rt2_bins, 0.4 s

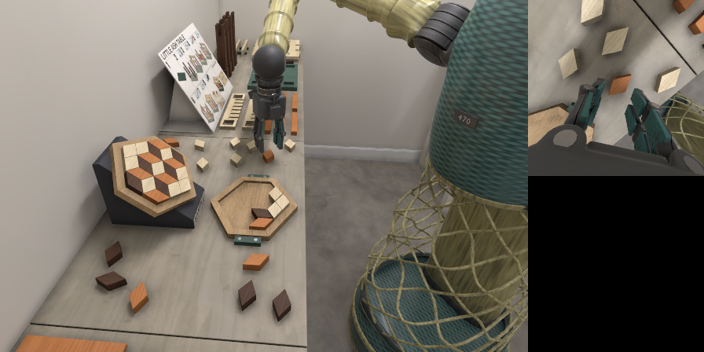R 527 -341 66, 0 1 -100, -100 7 0, 45. Base. Camera 901 471 584, -33 -74 -58, -92 40 0

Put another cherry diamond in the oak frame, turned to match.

0 126 121 123 128 128 128 152 128 128 128
